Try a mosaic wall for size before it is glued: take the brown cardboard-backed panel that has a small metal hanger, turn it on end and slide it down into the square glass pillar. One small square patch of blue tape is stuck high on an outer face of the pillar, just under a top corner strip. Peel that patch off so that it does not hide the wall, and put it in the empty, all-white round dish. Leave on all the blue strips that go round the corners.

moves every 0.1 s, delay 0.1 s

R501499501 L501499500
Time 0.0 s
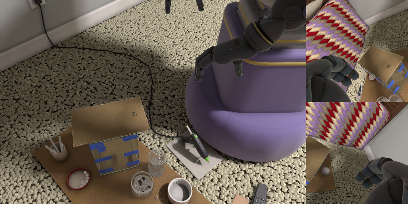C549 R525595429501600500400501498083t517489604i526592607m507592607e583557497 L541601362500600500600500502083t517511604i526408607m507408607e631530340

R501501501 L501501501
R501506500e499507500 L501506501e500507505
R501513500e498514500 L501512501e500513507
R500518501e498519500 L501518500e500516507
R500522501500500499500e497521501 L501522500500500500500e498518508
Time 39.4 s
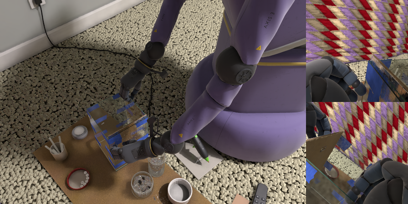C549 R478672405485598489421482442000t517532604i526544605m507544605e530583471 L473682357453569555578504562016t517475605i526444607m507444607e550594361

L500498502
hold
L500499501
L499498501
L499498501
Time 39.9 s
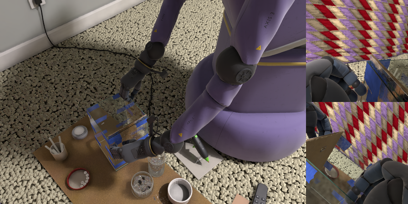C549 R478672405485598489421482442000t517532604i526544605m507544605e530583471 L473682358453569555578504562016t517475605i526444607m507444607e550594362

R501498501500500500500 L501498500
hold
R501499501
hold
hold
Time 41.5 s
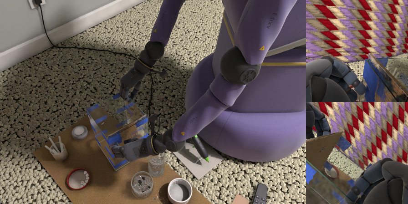C549 R478672405486598489420482442000t517532604i526544605m507544605e530583472 L474682359452569554578504563018t517476605i526442607m507442607e554594362

R502500501
R503503503
R505506506 Li500504499
R505506506 L502499503
L503499504
Li500505498
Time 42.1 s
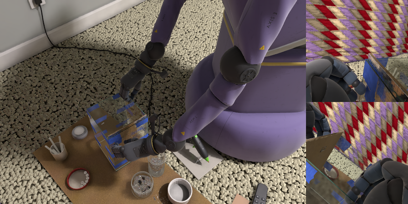C549 R478672405485598489421481442000t517532604i526544605m507544605e530582470 L475682359452569554578504563018t517476605i526442607m507442607e553594362

Li500507498
hold
Li500508497
Li500509497
L503499502
L504499502i500510497
Li500510496
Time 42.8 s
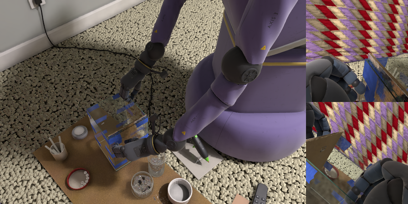C549 R478672405485598489421481442000t516532604i526544605m507544605e530582470 L475682359452569554578504563019t517476605i526441607m507441607e554594363

Li500511496
Li500512496
Li500512495
Li500513495
L504500501
L505501500i500514494
hold
Li500515494
hold
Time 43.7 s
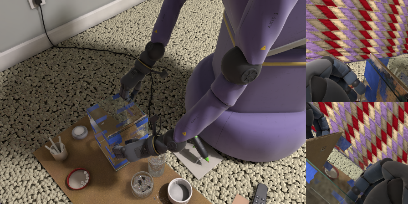C549 R478672405485598489421481442000t516532604i526544605m507544605e530582470 L475682358452569554577504563019t517476605i526442607m507442607e554594362

hold
L503500503i500514494
L503500502
hold
L501499501i500507497
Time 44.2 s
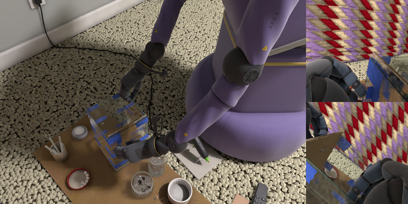C549 R478672405485598489421481442000t516532604i526544605m507544605e530582470 L476682358452569554578504563012t517476605i526449605m507448605e555594362

Li500505498
Li500503499
Li500502499
Li500502499
Li500501500
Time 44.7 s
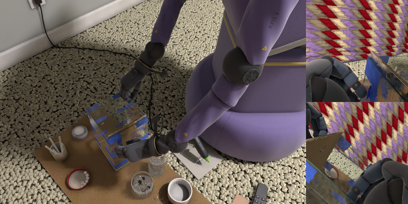C549 R478672405485598488421481442000t516532604i526544605m507544605e530582470 L476682358453569555578504562011t517476605i526449605m507449605e555594362

L500500499i500501500
Li500499500
Li500499500
L501499500i500499500
Li500499501
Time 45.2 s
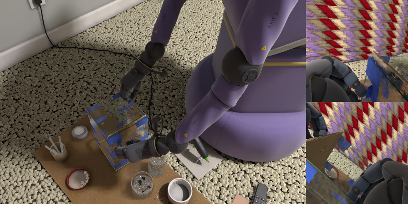C549 R478672405485598489421481442000t516532604i526544605m507544605e530582470 L477682358453569555578504562013t517476605i526447606m507447606e554594362

L500498501i500498501
L500498503
L500498504
L498498503
L496498502
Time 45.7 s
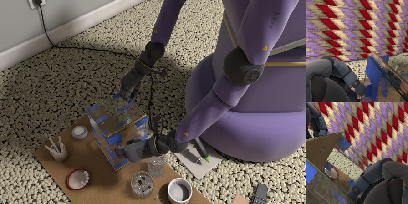C549 R478672405485598489421481442000t516532604i526544605m507544605e530582470 L477682358453569554578504563016t517476605i526444607m507444607e555595362

L495498502
L495498502
L495498502
L497499501
L499499501
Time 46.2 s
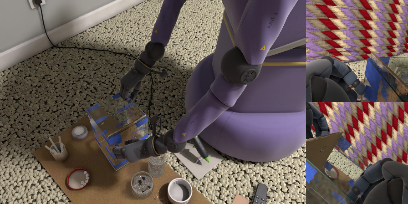C549 R478672405485598489421481442000t516532604i526544605m507544605e530582470 L475682358452569554578504563017t517476605i526443607m507443607e553594362

hold
hold
L503499500i500502499
L505499500
L505499500
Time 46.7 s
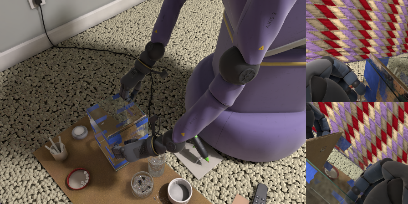C549 R478672405485598489421481442000t516532604i526544605m507544605e530582470 L475682358452569555578504563017t517476605i526443607m507443607e553594362

L503499501
L502499501i500503499
L502499502
L502499503
L502498504
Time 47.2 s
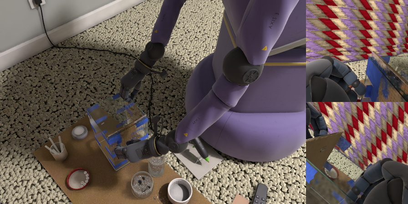C549 R478672405485598489421481442000t516532604i526544605m507544605e530582470 L477682358453569554578504563016t517476605i526444606m507444606e555594362

L501498504
L499498503
L498498502
L498498502
L498499501
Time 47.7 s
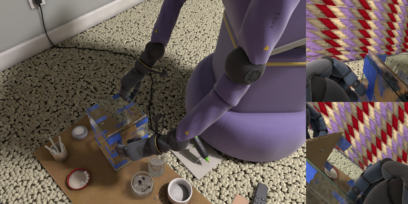C549 R478672405485598489421481442000t516532604i526544605m507544605e530582470 L477682360453569555578504562015t517476605i526445606m507445606e556595363

Li500499500
hold
Li500498501
L499498501i500498501
L498498500
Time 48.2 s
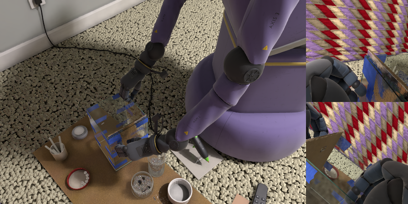C549 R478672405485598489421481442000t516532604i526544605m507544605e530582470 L477682360453569555578504563014t517476605i526446606m507446606e556595363

L497498500i500497501
L496498499
L495498499
L495498498i500496502
L495498498i500494502
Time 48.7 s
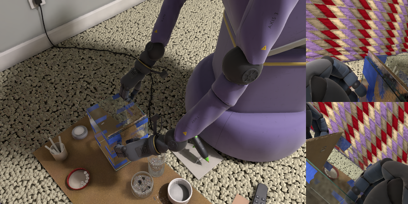C549 R478672405485598488421481442000t516532604i526544605m507544605e530582470 L476682359453569555578504562013t517476605i526447605m507447605e555594362

hold
L497498500i500493502
Li500493502
hold
Li500494502
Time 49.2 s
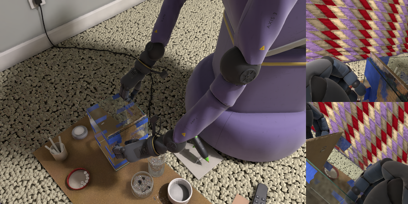C549 R478672405485598489421481442000t516532604i526544605m507544605e530582470 L475682358453569554578504563016t517476605i526444606m507444606e553594362

L500499503
L502499503i500497501
L502499503
hold
Li500499500
